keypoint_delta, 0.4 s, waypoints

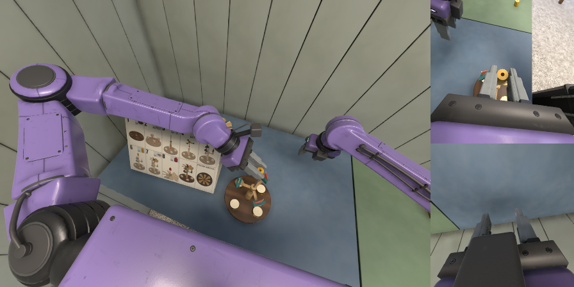R 368 538 313, 10 96 24, -92 0 38, 49. L 129 429 194, 71 64 -29, -37 0 -93, 23. Base. Head 17 56. Camera 711, 0 83 56, 100 0 0

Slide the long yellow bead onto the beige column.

R500500500 L507506497503500507499500495 B500500500 E500500
